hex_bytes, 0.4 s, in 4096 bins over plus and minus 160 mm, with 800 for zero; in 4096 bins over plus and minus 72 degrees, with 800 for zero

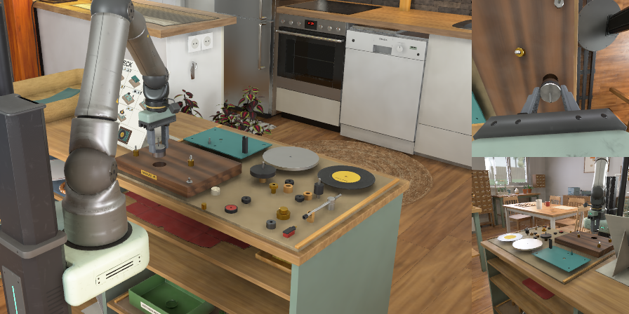R -231 675 1707, 0 100 0, -66 0 -75, 41. Base. Camera 784, 0 38 92, 100 -1 0

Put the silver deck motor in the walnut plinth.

7FE800881800800800B4E800800800
